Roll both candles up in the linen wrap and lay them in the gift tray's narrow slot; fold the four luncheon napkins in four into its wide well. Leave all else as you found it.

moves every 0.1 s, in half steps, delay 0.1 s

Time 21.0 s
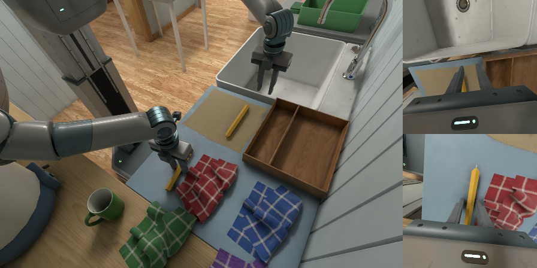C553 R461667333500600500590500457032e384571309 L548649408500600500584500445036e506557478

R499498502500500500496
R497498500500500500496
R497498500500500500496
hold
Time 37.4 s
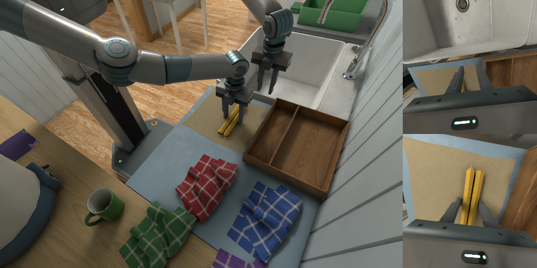C553 R514667387500600500584500445056e435573366 L548649408500600499584500445036e506557479

R497464497
R495466496
R495468496
R493472496500500500493
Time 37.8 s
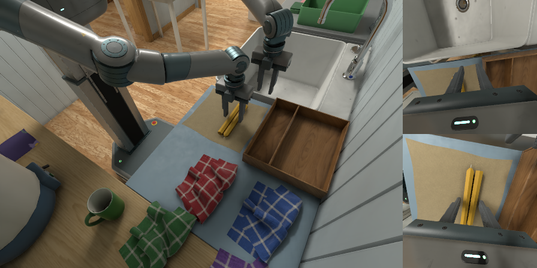C553 R514662386500600500584500445056e435571363 L548649408500600499584500445036e506557479

R491474489 L494498498
R486476483500500500493 L492500493500500500497
R482478469 L488504487
R477478459500500500493 L484508481
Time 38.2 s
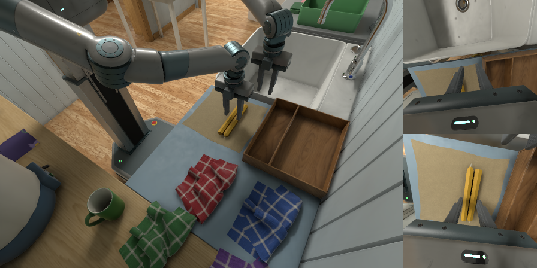C553 R513658385500600500584500445043e434569358 L548649408500600499584500445033e506557478

R469480444 L481512476
R464482437500500500494 L478514470500500500497
R458486427 L476516466
R458488427 L476516466
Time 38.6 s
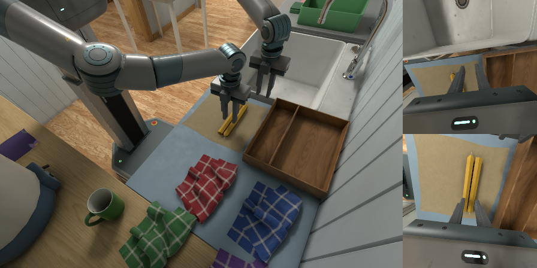C553 R509655376500600499584499445030e429568347 L545652403500600499584500445030e504559474

R468492446 L481510476
R481494470502500501500 L489504488
hold
hold
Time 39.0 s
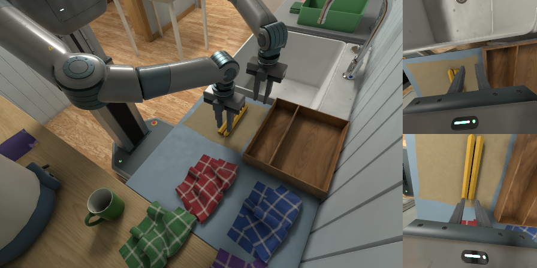C553 R504654367500600500584500445030e425568341 L543654399500600500584500445030e503561471

hold
hold
R496498502
L493496502 B501500500
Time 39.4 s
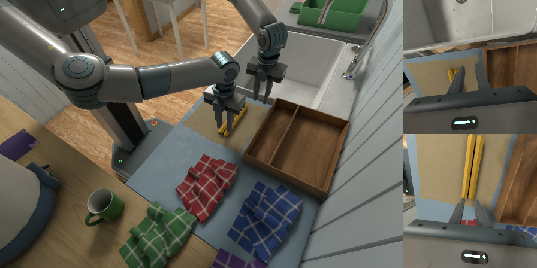C553 R504654367500600500584500445030e425567341 L543654400500600499584500445030e503561471

R492498503 L492496503 B502500500
R490498505 L490498505 B504500500
R488498505 L489498506 B505500500
R485498508 L485498508 B507500500
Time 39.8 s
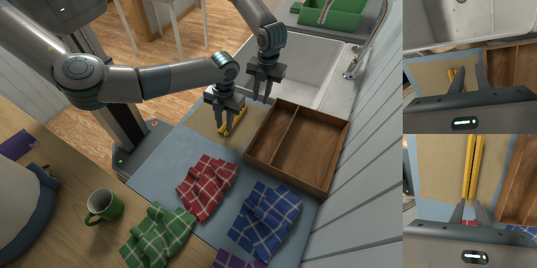C553 R504654367500600500584500445030e425568340 L543654399500600499584500445030e504561472

R482500508 L482498511 B508500500
R480498511 L478498513 B509500500
R478498513 L475498513 B509500500
R474498515 L473498513 B510500500
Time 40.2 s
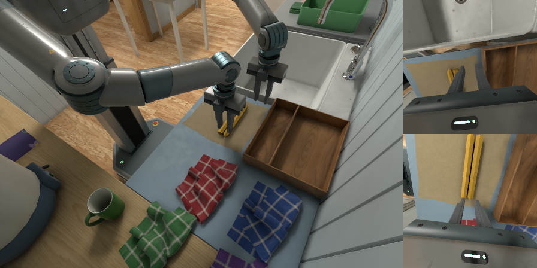C553 R505654367500600500584500445030e427568336 L544654399500600499584500445030e509561474

R471498515 L473498516 B511500500
R470498516 L472498518 B513500500
R469498518e488514492 L469498518e504496520 B514500500
R469498518 L467498519 B514500500
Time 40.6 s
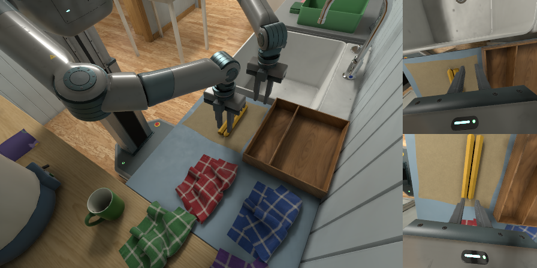C553 R505654367500600500584500445030e429569331 L544654399500600499584500445030e514560476

R466498518 L466498518 B514500500
R465498520 L463496521 B515500500
R462498523 L463496521 B516500500
R462500523 L460498521 B517500500
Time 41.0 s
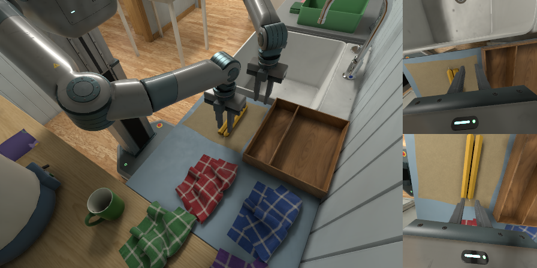C553 R505654367500600500584500445030e432571325 L543654399500600499584500445030e521560478

R460498521 L462498523 B517500500
R460498521 L460498521 B517500500
R459498523 L459498523 B517500500
R461498524 L459498523 B518500500
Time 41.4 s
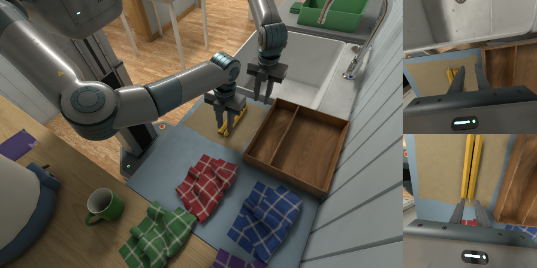C553 R505654367500600500584500445030e435572319 L544654399500600499584500445030e528560479

R460498521 L459498523 B517500500
R462498523 L461498524e503496518 B517500500
R460498521 L461498524 B517500500
R461498524 L460496521 B517500500
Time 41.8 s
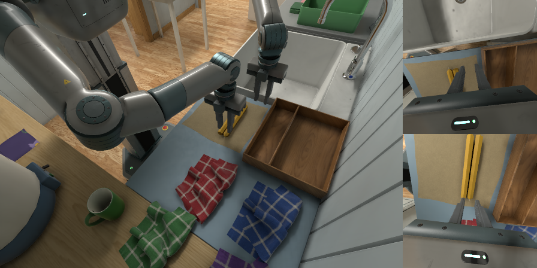C553 R505654367500600500584500445030e439573314 L544654399500600499584500445030e535559480

R463498521 L463498521 B516500500
R463498521 L463498521 B516500500
R463498518 L463498521 B515500500
R465500520 L465498520 B514500500
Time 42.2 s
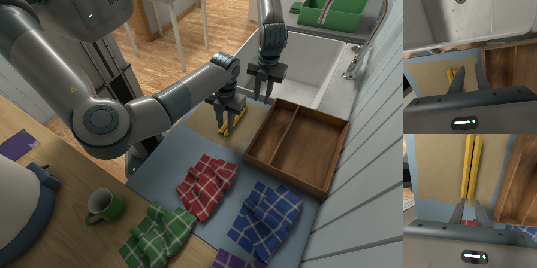C553 R505654367500600500584500445030e443574309 L544654399500600499584500445030e540559481

R466498518 L467498519 B514500500
R469498518 L469498518 B513500500
R473498516 L471498515 B512500500
R474498515 L473498513 B511500500
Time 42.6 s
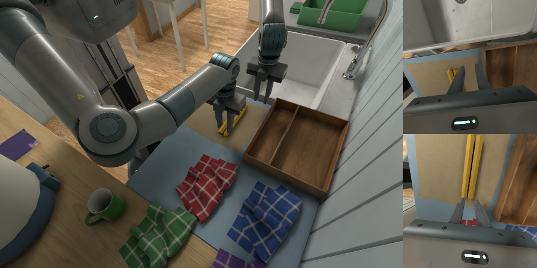C553 R505654367500600500584500445030e447576306 L543654399500600499584500445030e545560481

R475498513 L475496513 B510500500
R477498512 L478498513 B509500500
R480498511 L480498511 B508500500
R481498510 L482498508 B507500500
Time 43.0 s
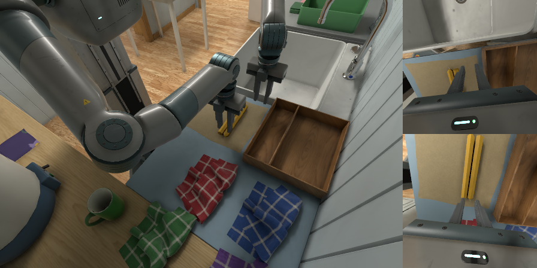C553 R505654367500600500584500445030e449577303 L543654399500600499584500445030e548560481

R485498508 L483498507 B505500500
R488498505 L486498507 B504500500
R490498505 B503500500
R492498503 L495498503
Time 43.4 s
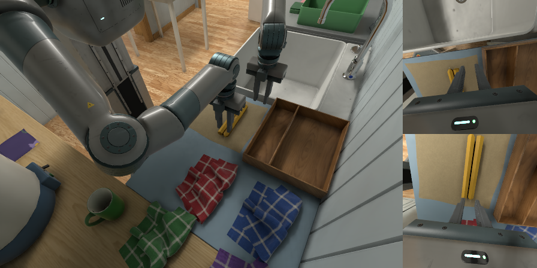C553 R504654367500600500584500445030e450577302 L543654400500600499584500445030e550561481

L496498502
hold
hold
hold
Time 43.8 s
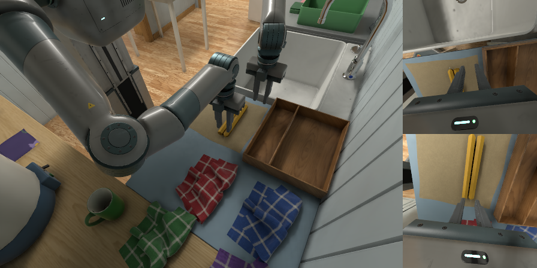C553 R504654367500600500584500445030e450577302 L543654400500600499584500445030e550561481

hold
R519506490 L498506493
R537514482 L496514486
R553520475 L497520482
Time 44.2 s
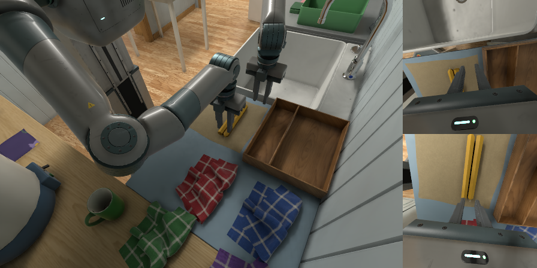C553 R507655366500600500584500445030e451577303 L543655399500600499584500445030e550561480

R553522475 L499522480
R548520478 L497520482
R541520480 L497520485
R532520485 L496518489
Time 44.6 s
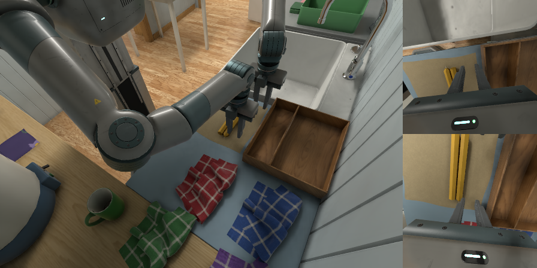C553 R515659362499600500584501445030e454577305 L543659396500600500584500445030e549564477

R522520490 L497518492
R512520495 L498520496
R505518497 L498520499
R503518500 L497518500
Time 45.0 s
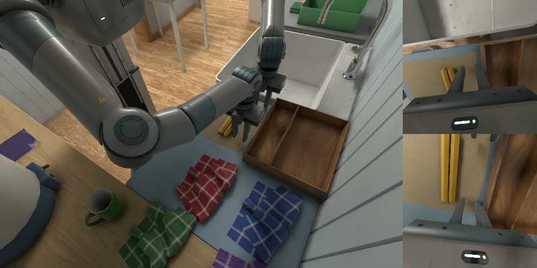C553 R519662361499600500584501445030e455578307 L543662395500600500584500445030e548566475

R500518500 L497516500
R499518502 L497516500
R497516500 L498518499
R497516500 L496518499501500498500
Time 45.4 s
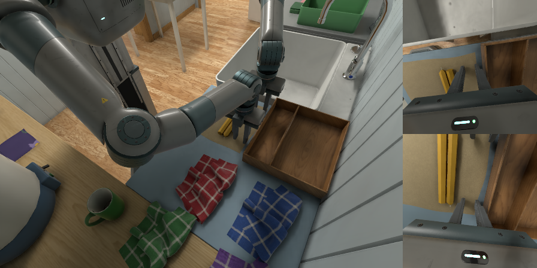C553 R519666361500600500584500445030e455580308 L543666395500600499584500445030e547568475

R498516499 L496516499
hold
hold
hold
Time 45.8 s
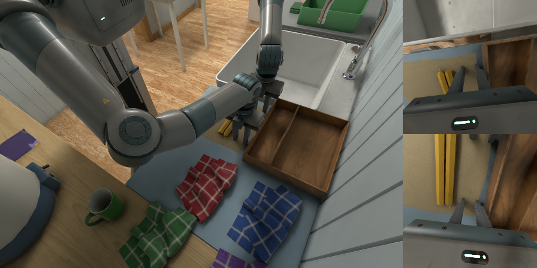C553 R519668360500600500584500445030e454581309 L542668395500600500584500445030e547569474

hold
hold
R495502503500500500494 L496500502500500500494
R492502503 L493500505
R489502506500498500496 L490500505
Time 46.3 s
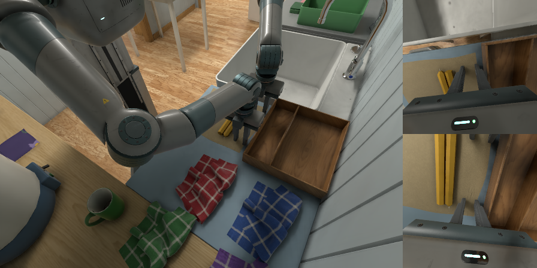C553 R519668361500600500583500445024e454581309 L542668395500600500584500445024e547569474

R489502506500498500493 L489500506500500500493
R489502506 L490500505
R489502504500500500494 L490500505500500500493
R489502504 L490500505
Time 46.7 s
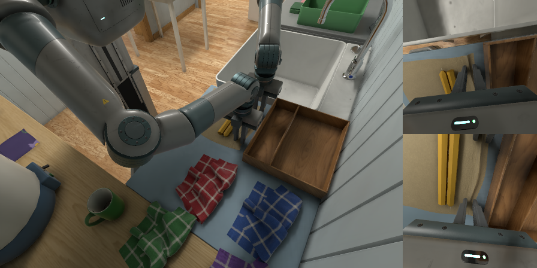C553 R518668362500600500584500446011e454581309 L541668395500600500584500445010e547569475

R489502504502502501497 L492500506500500500497
R490502505 L493500505
R492502503500500500497 L493500505500500500497
R492502503500500500500
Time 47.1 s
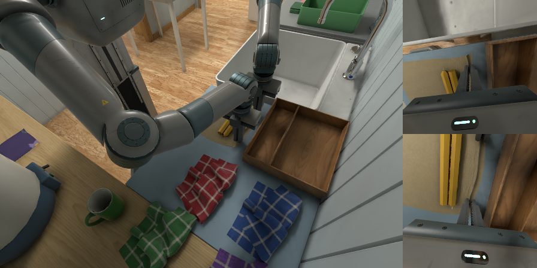C553 R517668362500600500584500445002e454581308 L540668396500600500584499445002e547569475

R493502502500500500505 L495500503500500500505
hold
hold
R497502500500500500497 L496500502502500501497
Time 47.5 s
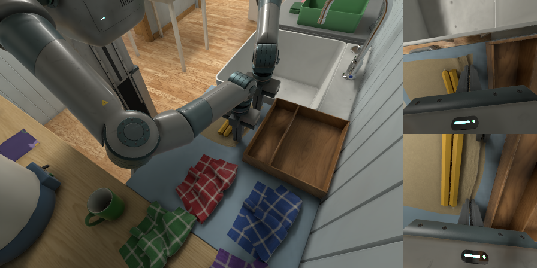C553 R517668362500600500584500445004e453581308 L540668396500600499584499445004e547569476

hold
R494502500
hold
hold
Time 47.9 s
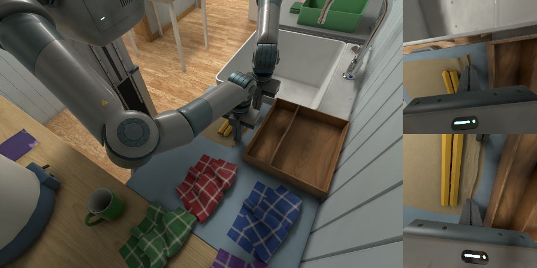C553 R516668362500600500584499445002e453581308 L540668396500600500584500445002e547569475

R497502500502500501504 L497500500500500500504
hold
hold
R497502500500500500500
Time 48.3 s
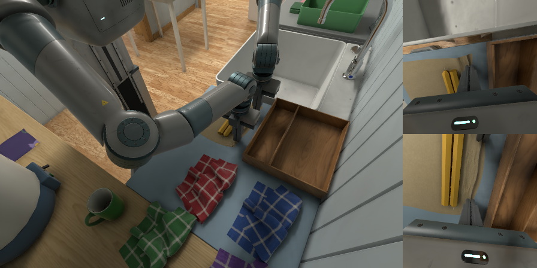C553 R516668363500600500584500445002e453581308 L540668396500600500584500445002e547569475

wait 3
R494492500498500496500 L496492502498500496500
R493482502497500492500 L496482502495500490500
R492474503494500489500 L495472503492500488500
R492470503492500488500 L492468503492500488500
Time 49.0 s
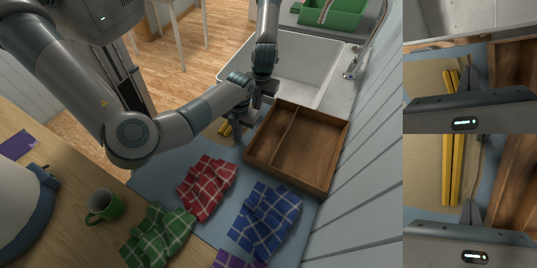C553 R516666363503600499584497445002e453581307 L540666397503600498584497445002e547569477

R488472505490500487500 L489470506492500485500
R486474507490500484500 L485472508490500484500e503490518
R484478510489500482500 L482474511489500482500
R481478510489500482500 L480474511489500482500
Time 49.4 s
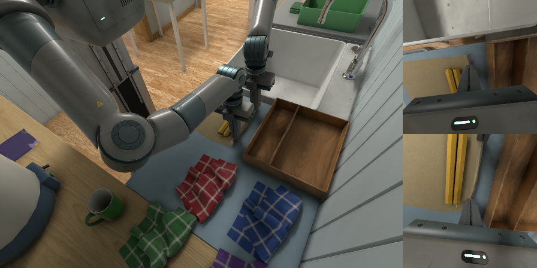C553 R514662364511599493583487446002e451580305 L538662398511599493583487446002e548567482

R480480511487500481500 L475478513490500481500
R478482513487500478500 L476482516489500480500
R475486513487500478500 L473484516487500478500
R474490515487500478500 L473488516486500477500
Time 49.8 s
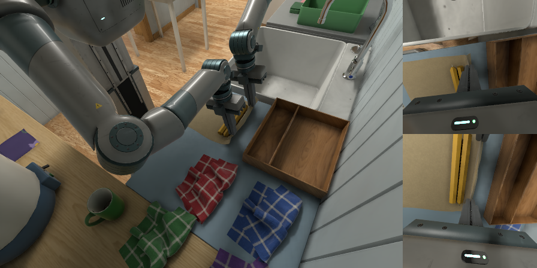C553 R511659366523596486581474448002e450581305 L534658400522596486581474447002e547568486

R474492515486500477500 L472494518486500477500
R476498516486500477500 L473498516487500475500
R477502514486500477500 L474504515487500475500
R480504511487500478500 L475506513486500477500
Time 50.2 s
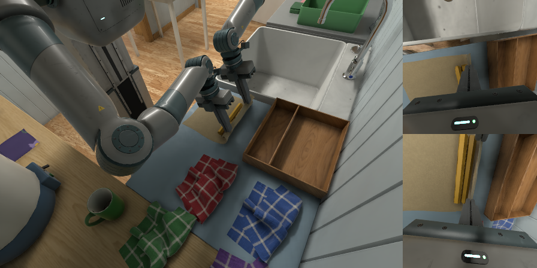C553 R507658368535591479576459450002e449585307 L530657403535591479576459450002e544574490

R481506510487500478500e500518516 L478508513489500480500
R484506510490500481500e507508514 L480510511489500482500
R484508510490500484500e518498516 L484510510490500484500
R486508507492500485500e524490515 L485512508492500485500
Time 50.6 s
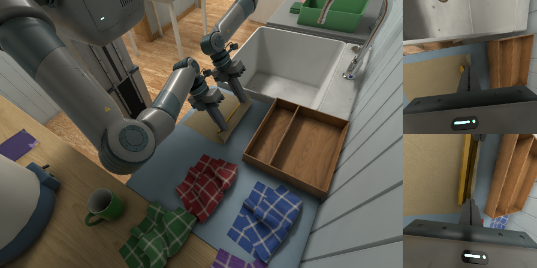C553 R505659370546585473571447454002e449588309 L527659405545585472571447453002e540580492

Re521488513 L488508505494500489500
R494502500 L493502502
hold
hold
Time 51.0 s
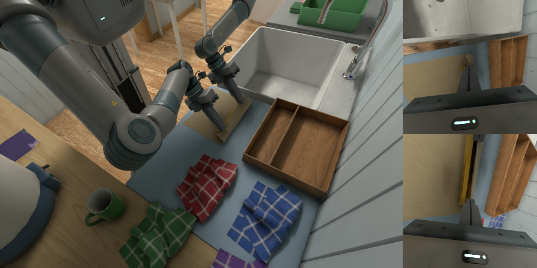C553 R503660371550581470568442455002e452586311 L525660406550581469567441455002e539583493

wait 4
R497500500 L498500499
hold
hold
hold
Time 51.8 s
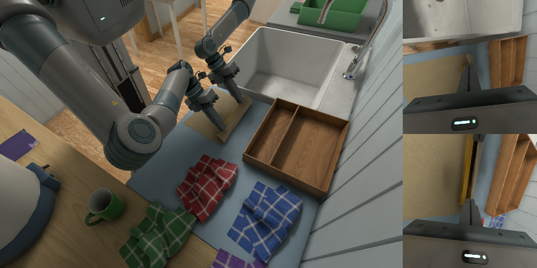C553 R503661371550581470568442455002e452587311 L525661406550581469567441455002e539583493

R495498503e509492502 L493498502
R490498505e515486505 L488498505502500501500
R488498508502500501500e519480506 L485498508
R485498508e517482504 L485498508
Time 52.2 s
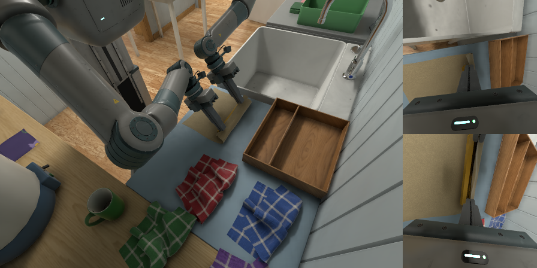C553 R503661371550581470568442455002e453586311 L525661406550581470568442455002e538583493

R486498507502500504500e513488503 L485498508502500501500
R486498507e506494502 L485498508503500503500
R483498507e502500501 L485498508
R485498508502500501500 L486498507502500504500
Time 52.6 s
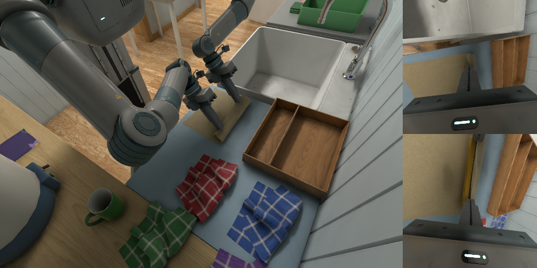C553 R501660373548582471569443455002e455583312 L522661408549582471568443454002e538584493

hold
hold
hold
L497498500
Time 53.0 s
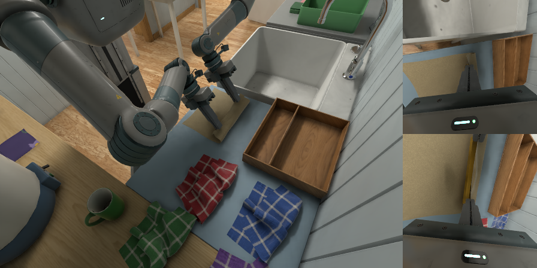C553 R499661374548583471569444454002e455584312 L521661408547583471569444454002e538584494

hold
hold
R497498500500500500518 L497498500500500500518
hold
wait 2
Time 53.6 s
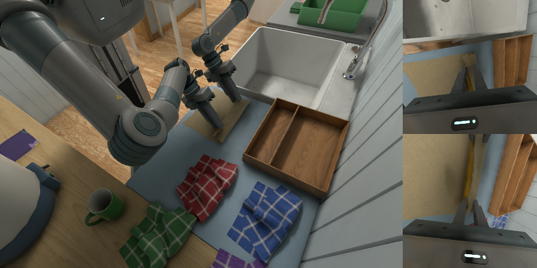C553 R499660374548583471569444454020e455584312 L521661409547583471569444454020e538584494

hold
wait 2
R493488502500500500503e508488499 L493486502500500497503
R489478504500500500507e516478500 L490476505500500497507
R486470507e523470501 L486470507
